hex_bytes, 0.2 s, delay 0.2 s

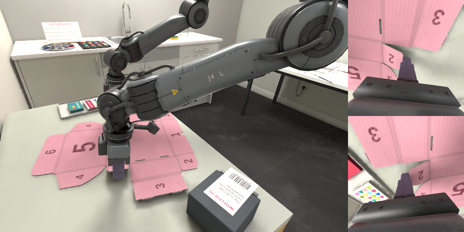R -232 402 715, -10 99 -3, 27 0 -96, 0. L -135 401 365, -10 99 -3, 27 0 -96, 0. Base. Camera 441, 2 51 86, 100 -4 0

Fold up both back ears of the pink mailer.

7F58DD786800800800FF17FB725789800800800FFF800800800
